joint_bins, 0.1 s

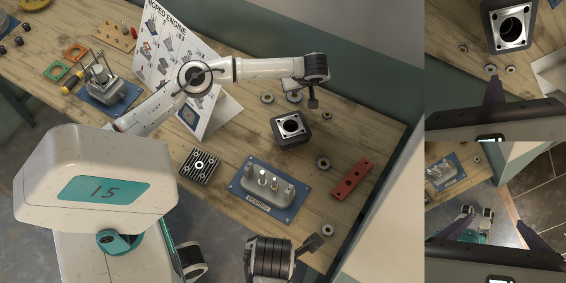R joints -23 134 62 115 -42 95 -121, 311 -205 291, 0 0 -100, 0 -100 0, 128. L joints 104 17 -119 41 -87 90 -78, 648 348 116, 6 43 -90, -99 14 0, 0. Torso joints 276. Base. Camera 231 -358 1202, 9 50 -86, 93 -35 -11

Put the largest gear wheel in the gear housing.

128 128 128 128 128 128 128 255 123 132 128 126 126 117 116 80 128 128 128 128
